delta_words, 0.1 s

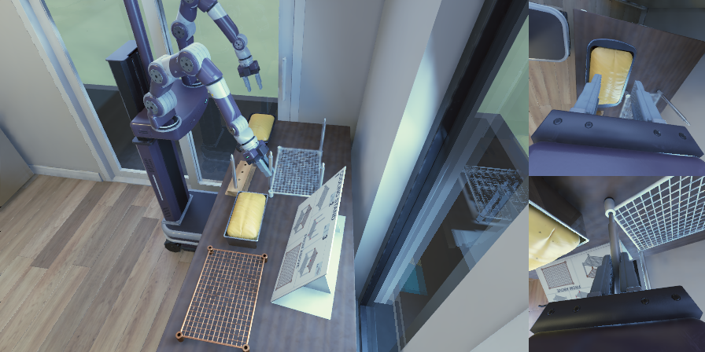R 1 849 905, 52 79 -31, 51 0 86, 14. L -64 757 1423, 27 96 -12, 95 -28 -15, 49. Base. Camera 1851, -2 69 72, 100 2 0

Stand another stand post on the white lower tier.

R right 1 down 3 near 1 tipaway 0 close 14 L right 0 B500500500
